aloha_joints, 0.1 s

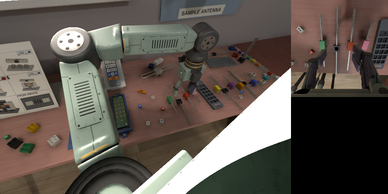R joints 7 110 84 110 69 89 -99, 422 -407 73, 0 1 -100, -31 -95 -1, 69. Torso joints 533. Base. Camera 218 -44 497, 51 -37 -78, -58 -81 0
[0.114, 1.919, 1.473, 1.918, 1.205, 1.546, -1.730, 0.57, 0.533, 0.000, 0.000, 0.000]

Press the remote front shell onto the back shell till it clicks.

[0.295, 1.921, 1.530, 1.758, 1.220, 1.541, -1.751, 0.57, 0.533, 0.000, 0.000, 0.000]
